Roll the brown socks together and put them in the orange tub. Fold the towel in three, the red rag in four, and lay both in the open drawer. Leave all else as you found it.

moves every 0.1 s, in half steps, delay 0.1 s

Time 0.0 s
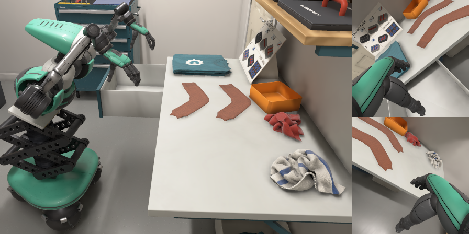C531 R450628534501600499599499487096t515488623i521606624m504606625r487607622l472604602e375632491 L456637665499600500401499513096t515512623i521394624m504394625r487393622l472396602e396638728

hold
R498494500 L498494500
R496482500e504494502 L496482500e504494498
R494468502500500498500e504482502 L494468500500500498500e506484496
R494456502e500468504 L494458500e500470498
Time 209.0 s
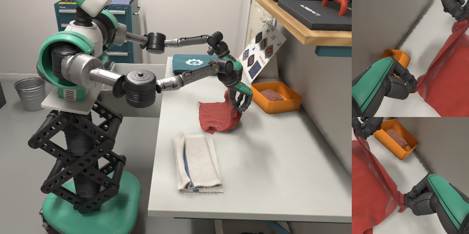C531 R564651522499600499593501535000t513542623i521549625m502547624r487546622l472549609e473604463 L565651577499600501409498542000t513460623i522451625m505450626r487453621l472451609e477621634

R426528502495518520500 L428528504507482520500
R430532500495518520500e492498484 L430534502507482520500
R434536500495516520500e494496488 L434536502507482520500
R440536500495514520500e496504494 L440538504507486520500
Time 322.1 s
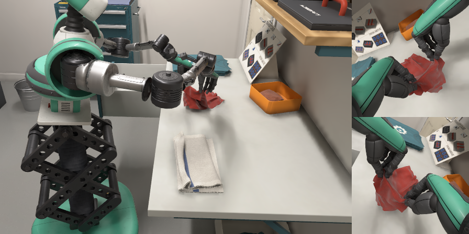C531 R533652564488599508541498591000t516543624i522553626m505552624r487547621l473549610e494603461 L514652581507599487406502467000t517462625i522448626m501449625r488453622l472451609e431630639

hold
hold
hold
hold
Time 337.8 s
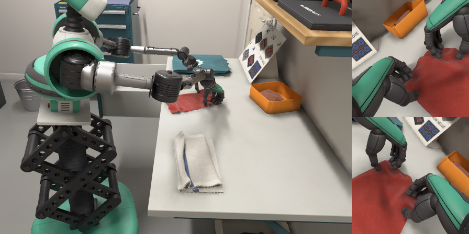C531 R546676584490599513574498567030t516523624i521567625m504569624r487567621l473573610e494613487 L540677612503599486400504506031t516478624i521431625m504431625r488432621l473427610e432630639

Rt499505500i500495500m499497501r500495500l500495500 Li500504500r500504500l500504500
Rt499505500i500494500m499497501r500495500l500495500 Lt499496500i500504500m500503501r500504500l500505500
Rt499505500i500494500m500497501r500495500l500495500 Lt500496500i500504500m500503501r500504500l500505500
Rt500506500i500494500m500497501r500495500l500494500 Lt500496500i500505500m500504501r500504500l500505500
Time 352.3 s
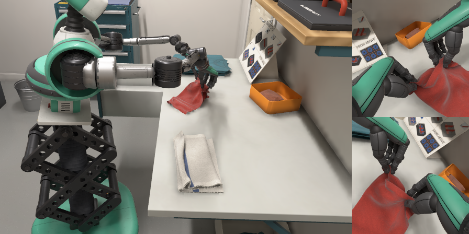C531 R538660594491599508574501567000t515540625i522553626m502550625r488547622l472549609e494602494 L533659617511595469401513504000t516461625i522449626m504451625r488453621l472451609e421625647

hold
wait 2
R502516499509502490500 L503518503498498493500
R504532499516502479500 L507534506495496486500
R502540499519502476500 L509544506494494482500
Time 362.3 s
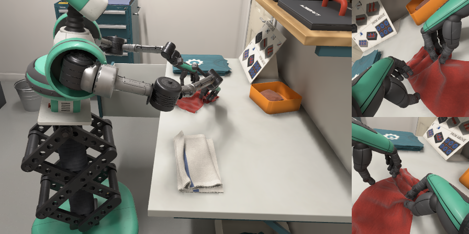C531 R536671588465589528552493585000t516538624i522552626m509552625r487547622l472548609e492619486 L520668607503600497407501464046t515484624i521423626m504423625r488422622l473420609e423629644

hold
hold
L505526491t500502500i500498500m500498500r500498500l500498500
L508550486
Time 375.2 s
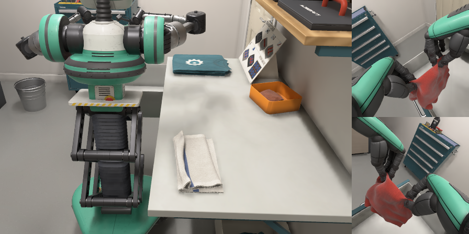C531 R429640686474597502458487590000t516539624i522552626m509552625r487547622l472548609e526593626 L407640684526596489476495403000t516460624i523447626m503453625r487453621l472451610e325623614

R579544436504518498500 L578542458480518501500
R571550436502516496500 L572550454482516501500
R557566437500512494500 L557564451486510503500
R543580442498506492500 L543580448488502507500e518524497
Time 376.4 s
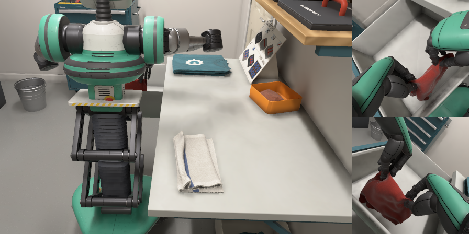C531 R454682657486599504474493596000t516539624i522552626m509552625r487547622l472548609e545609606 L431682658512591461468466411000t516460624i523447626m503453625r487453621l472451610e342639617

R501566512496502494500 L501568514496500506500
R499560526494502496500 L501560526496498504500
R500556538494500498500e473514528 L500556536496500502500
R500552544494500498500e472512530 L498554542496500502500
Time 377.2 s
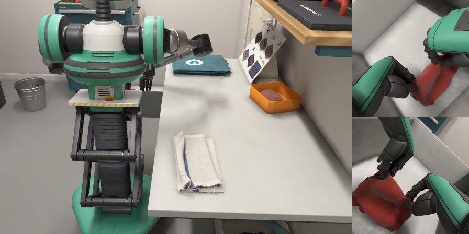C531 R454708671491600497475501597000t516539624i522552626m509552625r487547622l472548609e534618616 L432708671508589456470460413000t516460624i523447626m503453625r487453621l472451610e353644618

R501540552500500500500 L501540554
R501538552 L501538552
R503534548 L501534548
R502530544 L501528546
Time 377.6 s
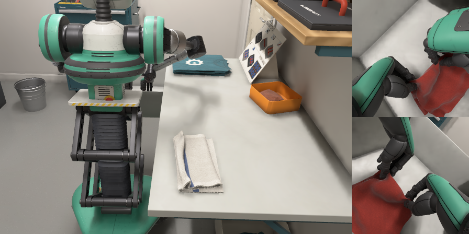C531 R455716680491600496475501597000t516539624i522552626m509552625r487547622l472548609e527621620 L432716681508589455470459414000t516460624i523447626m503453625r487453621l472451610e363644622

R502526544 L501524546
R500524540 L500522540
R501516526e479504511 L499514526
Re492500506 L499506510
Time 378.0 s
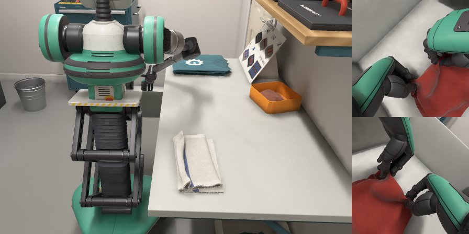C531 R455722690491599496475501597000t516539624i522552626m509552625r487547622l472548609e520624623 L432722691508589456470460414000t516460624i523447626m503453625r487453621l472451610e376641625

hold
hold
hold
hold
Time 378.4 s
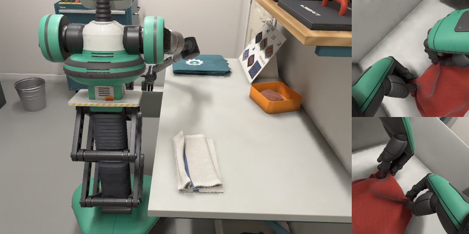C531 R455723690491600497475501597000t516539624i522552626m509552625r487547622l472548609e519624624 L432723691508589456470460413000t516460624i523447626m503453625r487453621l472451610e377641625

R500500502t504537479i497478489m496489494r500502500l500503501 Lt504462478i496525487m502509494r500497501l500498500
R500500502502502500500t502517492i499495497m496501498r499512501l498512502 L498500502502500500500t501483492i498508496m501495499r500491501l498490501
R500502504t500490499i499515499m497516500r499521501l499524501 L498500504t499510499i499487499m500477502r499480502l499478501
R500502502504500500500t500479500i499521499m499519500r499523500l500521500 L500500504502500500500t499522500i499480499m501478500r500479500l500477500
R500500502t500475501i499522498m500521500r501516499l501514499 L502500504502500500500t499527501i498479498m502482499r501485499l501486499
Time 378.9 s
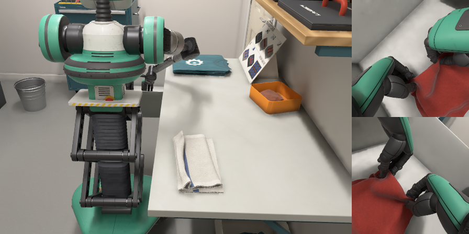C531 R455723691491600498476500597001t515541623i522556626m504557625r487558623l470560611e519625624 L432723692508590457470461413000t516458623i522444626m503445625r487445623l470441611e377641625

R500500502t499484501i500513500m500510500r501509499l502507499 L500500504504500500500t499518501i499487499m501489499r501491498l502493499
R498500504502500502500t500495501i500504500l501505499 L500500504t500505500i500496500m500494500r500494499l501496499
R498500504504500500500i500499501 L500500504502500500500m500498500
R500500506504500500500 L500500504504500500500
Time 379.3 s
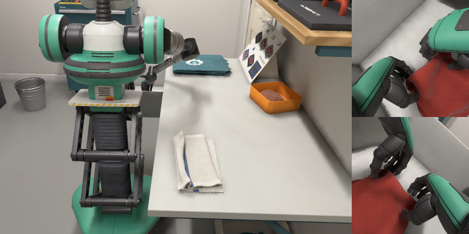C531 R455723692491600499476499597043t515518624i521576625m504575625r487574622l472574610e519626624 L432723693508591459470463412042t515483624i521425625m504426625r488429621l472426610e377641625

R500500508504500500500t500501500 L500500506i500501500r500499500l500499500
R500500506504500500500 L500500506504500500500
R500500506504500500500 L500498508506500500500
R500500508506500500500 L500500508
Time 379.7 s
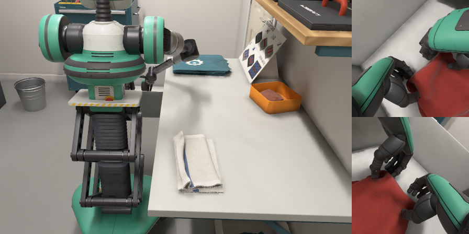C531 R455723693491600502475496597041t515519625i521574626m504575625r487575622l472577609e518627623 L432723694509592461470465411040t515481624i521425625m504426625r487425621l472423609e378641625

R500500508506500500500 L500500508504500500500
R501492512506500500500 L501492512506500500500
R501484514506500500500 L501482514508500500500
R501470512508500500500 L501470512508500500500
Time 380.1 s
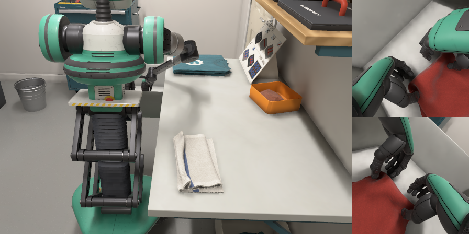C531 R455723695491599506475492597041t515519625i521574626m504575625r487575622l472577609e518628623 L432723696509593464470468410040t515481624i521426625m504426625r488425621l472423609e378641625

R500456506 L500456506506500500500e466490506
R500442502506500500500 L500442502506500500500
R500434498e526464499 L500432498506500500500
R502424492502498502500e532456498 L498424492504500500500
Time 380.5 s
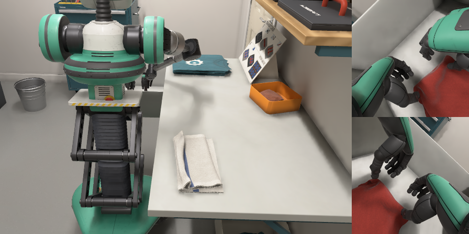C531 R455714697491599510475488596041t515519625i521574626m504575625r487575622l472577609e522625622 L433714698509595469470473409040t515481624i521426625m504426625r488425621l472423609e371639626

R506410492e538446494 L493412490504502498500
R507400486500498504500e541440490 L491398486506502496500
R509390483498496504500 L491390482506502494500
R509388481496496504500 L489386481506502494500
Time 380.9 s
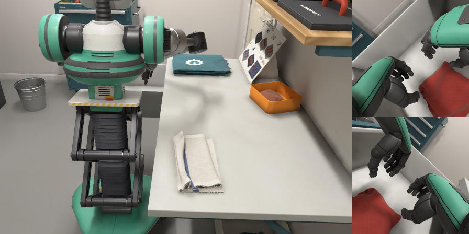C531 R456700696490599512475486596041t515519625i521574626m504575625r487575622l472577609e529614621 L432700697509596472469476408040t515481624i521426625m504426625r488425621l472423609e360636626

R509386481496496502500 L487386481506502496500
R509392475496496498500e533436476 L481390475510504499500
R508396469494496496500 L474394467514504503500
R506400462494496492500 L464398460520504507500e439466487
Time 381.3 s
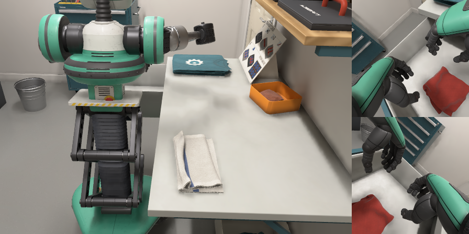C531 R458674691488599510473487595041t515519624i521574626m504575625r487575622l472577609e537602616 L429674692512597479467484407040t515481624i521426625m504426625r488425621l472423609e349632626

R506402456493496488500 L457402452525506511500e435464484
R505404454493496484500 L453404451527506513500
R506412456491496484500 L457412452525506513500
R502442472 L472442469517504509500
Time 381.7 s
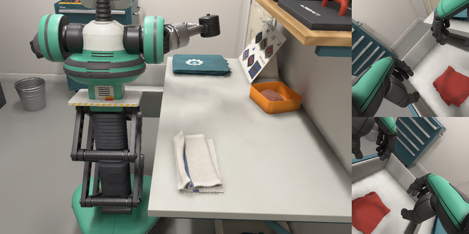C531 R460654682495600506470493595041t515519624i521574626m504575625r487575622l472577609e541592611 L420654683505600496465498407040t515481624i521426625m504426625r488425621l472423609e336625622

R501478490
hold
hold
hold
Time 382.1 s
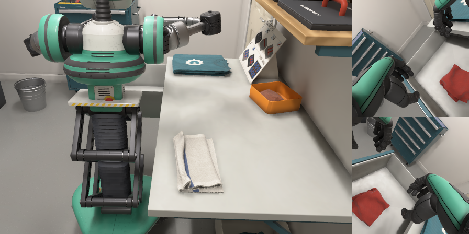C531 R460647678499600503469496595041t515519624i521574626m504575625r487575622l472577609e542589610 L416646680501600504463504407040t515481624i521426625m504426625r488425621l472423609e332622621

hold
R498498498
R498498498
hold
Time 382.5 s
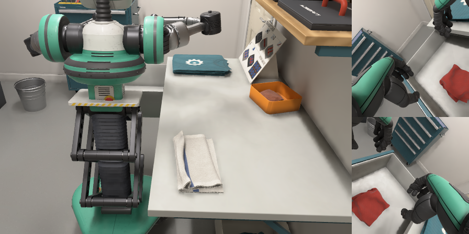C531 R460647679499600503469497595041t515519624i521574626m504575625r487575622l472577609e542589610 L416647680501600503463503407040t515481624i521426625m504426625r488425621l472423609e332622621

R500498500
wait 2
B499500499
B498499494
B495498487
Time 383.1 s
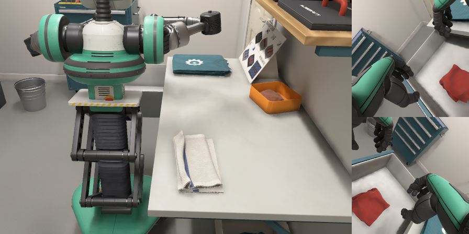C531 R460646678499600503469497595041t515519624i521574626m504575625r487575622l472577609e542589610 L416647680501600503463503407040t515481624i521426625m504426625r488425621l472423609e332622621

B492498480
B489497473
B487497466
B484496459
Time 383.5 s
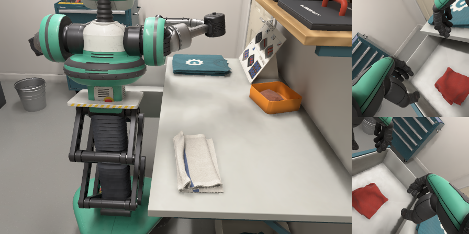C531 R469646673499600503475497597041t515519624i521574626m504575625r487575622l472577609e546589601 L426647677501600503457503410040t515481624i521426625m504426625r488425621l472423609e337622623

B482495453
B480494447
B478494442
B475494436
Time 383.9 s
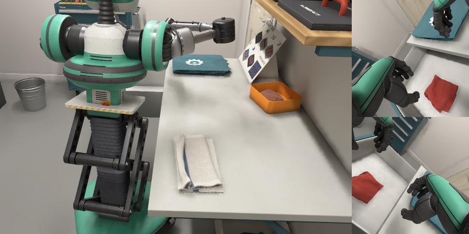C531 R488646658499600503489497599041t515519624i521574626m504575625r487575622l472577609e553589578 L445647669502600503445503417040t515481624i521426625m504426625r488425621l472423609e349622627

B473494432
B471494427
B470494423
B469493419
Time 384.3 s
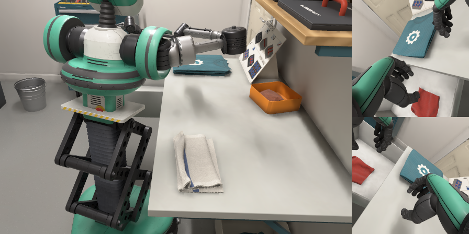C531 R510646633500600503509497600041t515519624i521574626m504575625r487575622l472577609e558589543 L470647652502600502429503429040t515481624i521426625m504426625r488425621l472423609e366622630

B468493417
B467492415
B466492413
B465492411
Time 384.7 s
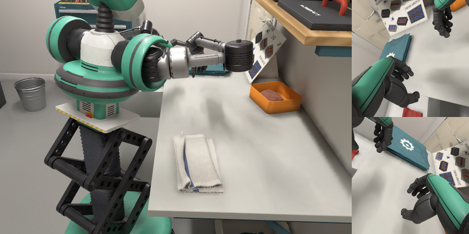C531 R529646598501600503532497595041t515519624i521574626m504575625r487575622l472577609e554589499 L495647625502600502414503448040t515481624i521426625m504426625r488425621l472423609e389622629

B465493411
B465493411
B465493411
B466492412
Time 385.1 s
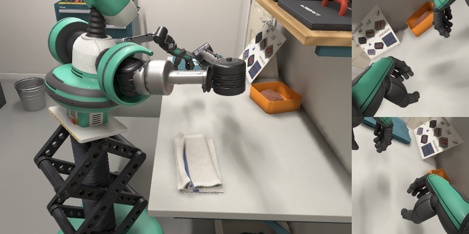C531 R539646561501600503553497585041t515519624i521574626m504575625r487575622l472577609e539589455 L512647596503600501405503469040t515481624i521426625m504426625r488425621l472423609e412622623

B467492414
B468492416
B468493419
B469493423
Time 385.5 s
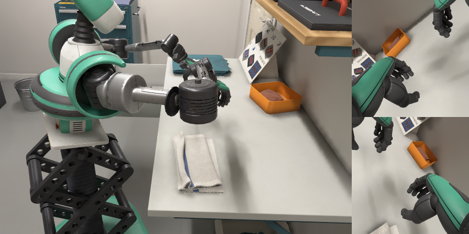C531 R540646515502600503574497567041t515519624i521574626m504575625r487575622l472577609e514589416 L523647555503600500400503496040t515481624i521426625m504426625r488425621l472423609e433622610

B471494426
B473494430
B475494435
B477494441
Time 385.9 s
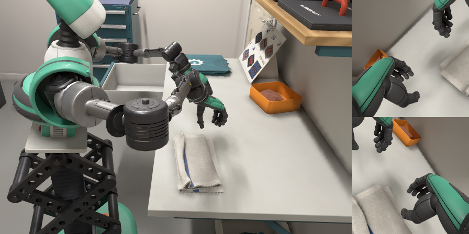C531 R531646481503600502586497550041t515519624i521574626m504575625r487575622l472577609e485589389 L524647524503600500402503517040t515481624i521426625m504426625r488425621l472423609e447622596

B479495446
B481495452
B484496458
B487496464
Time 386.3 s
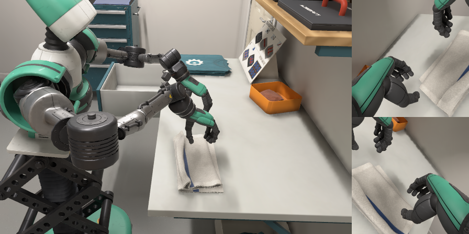C531 R521646458503600502593497537041t515519624i521574626m504575625r487575622l472577609e460589374 L520647502503600499405503532040t515481624i521426625m504426625r488425621l472423609e456622584

B489497471
B491497478
B494499485
B497499492
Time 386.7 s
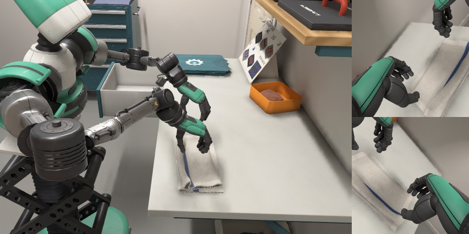C531 R515646446503600501596497529041t515519624i521574626m504575625r487575622l472577609e446589367 L517647490503600499408503539040t515481624i521426625m504426625r488425621l472423609e460622576

hold
hold
hold
hold
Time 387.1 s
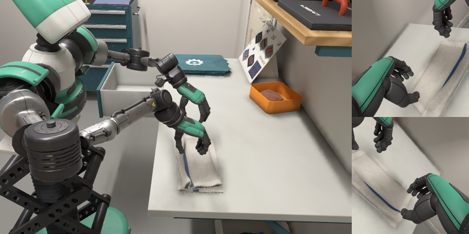C531 R514646445503600501596497529041t515519624i521574626m504575625r487575622l472577609e443589366 L517647489503600499408503540040t515481624i521426625m504426625r488425621l472423609e460622575

hold
R504538506500492500500t500497500i500503500m500503500r500503500l500503500 L484540503500492500500t500504500i500496500m500496500r500496500l500496500
R509578511500484500500t500495500i500505500m500505500r500505500l500505500 L470580507500482500500t500505500i500495500m500495500r500495500l500495500
R511598511500482500500 L466602507500480500500
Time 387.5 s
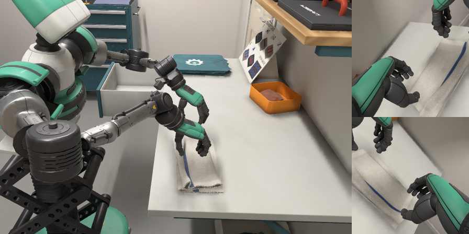C531 R515651446503600501595497532043t515518624i521576626m504576625r487576622l472578609e444590366 L515652490503600499407503536044t515482624i521424625m504424625r488424621l472421609e459623575

R509590509500484498500e515528509 L474594506500484498500
R503582506 L484584503
R500570502 L492570501500498500500
R498556500 L498556500
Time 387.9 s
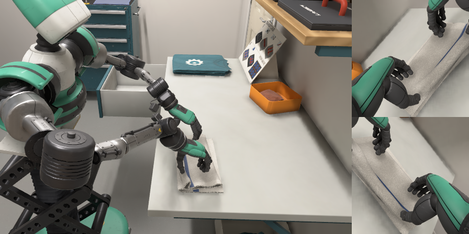C531 R516670448503600501591497541050t515514624i521579626m504580625r487580622l472582609e447596368 L511670491504600499404504527050t515486624i521421625m504421625r487421621l472418609e454632577

R500540500502500500500 L500542500
R500522498 L500522500
Lt500500501
R500514498 Lm499499501
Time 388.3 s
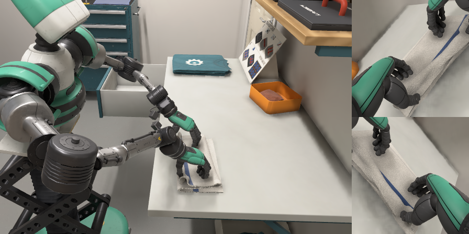C531 R516675448504600502591496541051t515514624i521579626m504580625r487580622l472582609e448600369 L511676490504600499404504527049t515485624i521421625m504421625r487421621l472418609e452634577

hold
Rm500499501
hold
Rm499499501 Lt501502500
Rt500501500
Rt500503500i501497500m500497500r500497500l500498500 Lt501498500i500503500m500503500r500503500l500502500
R500510498t500505500i500495500m500494500r500495500l500496500 Lt501496500i500505500m500505500r500505500l500504500
Rr500495500l500496500 Ll500505500
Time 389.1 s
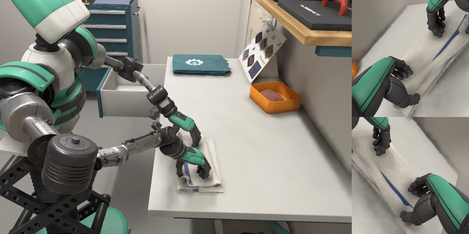C531 R516675448504600502591496541050t515514624i521579626m504579626r487579622l472581609e448600369 L510676490504600499404504528049t514485624i521421625m504421625r487421621l472419609e452634577

Ri500495500m500494500r500495500l500495500 L500510502i500505500m500505500r500505500l500505500
Ri500494500m500494500r500495500l500495500 Lt501496500i500505500m500505500r500505500l500505500
Rt501505501m500494500r500495500l500495500 Lt501496500i500505500m500505500l500505500
R502510496t501505500i500494499m500494499r500495500l500495500 Lt500495500i500505500m500505500r500505500l500505500
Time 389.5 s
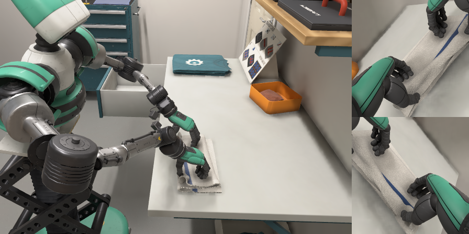C531 R516675448504600502591496541044t514515624i521575626m504574626r487574622l472576609e448600369 L510676490504600499404504528044t515484624i521425625m504425625r488426621l472424609e452634577

Rt501505500i500494499m500494499r500495500l500495500 Li500505500m500505500r500504500l500505500
Rt501507500i500494500m500494500r500495500l500495500 Lt500495500i500505500m500505500r500504500l500505500
Rm500495500r500495500l500495500 Lt501495500i500506500m500506500r500505500l500505500
Ri500495500m500495500r500494500l500494500 Lt501495500i500506500m500506500l500505500
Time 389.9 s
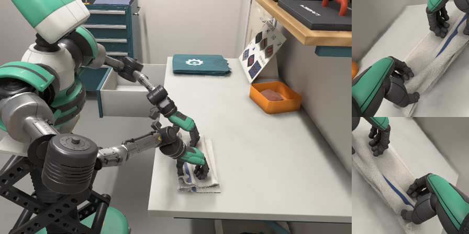C531 R516675448503600502591496541036t515517625i521569625m504568625r487567622l472569609e448600369 L510676490504600499404504528037t514482624i521429626m504429626r488432621l472431609e452634577

Rt500507500i500493500m500494500r500494500l500494500 Lt501494500i500507499m500506499r500505500l500506500
Rt500508499i500493499m500494499r500494500l501494500 Li500507499m500507499r500505500l500506500
Ri499492499m500493499r500494500l501494500 Lt500494500i500507499r500505500l500506500
Rt500503499i499492499m500493499r500494500l500494500 Lt500494500i500506500m500506500r500505500l501506500
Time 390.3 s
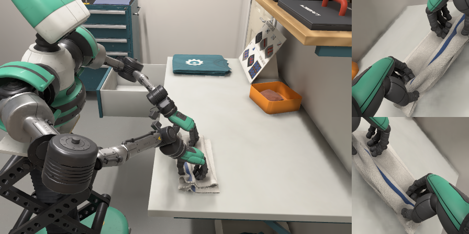C531 R516675448504600502591496541028t515521625i522565626m504564626r487560622l472562609e448600369 L510676490504600499404504528029t515478625i521434626m504434626r488438622l472438609e452634577

Rr500494500l500494500 Lt500493500i500506500m500506500r500505500l501506500
Ri500492499m500494499r500494500l500494500 Lt501493500i500507500r500505500l500506500
Ri500498499m500494499r500494499l500494500 Lt501495499i499508499m500502499r500506500l500506500
Rm500494499r500493499l500494500 Li499505499m500503499r500503500l500503500
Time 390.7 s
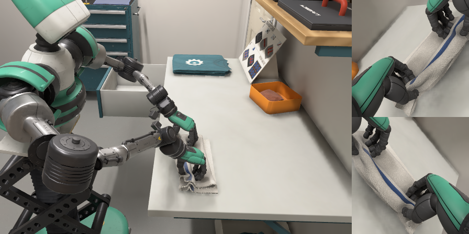C531 R516675449504600502591496541023t515522624i521561626m504560626r487554622l472556610e448600369 L510676490504600499404504528023t514476625i522437626m504437626r487442622l473444609e452634577

Rm500494499 Lt502479494i499513495m500507497r500503499l500498500
Rt501511498i499492498m500497498r501502500l500503500 Lt504464486i498521491m500511495
Rt503527492i499483494m500493496 Lt506456478i498526488m500514494
R499508494t505542483i498476490m500489494r501503500l500503500 L501508506t505462480r500501500e502494502
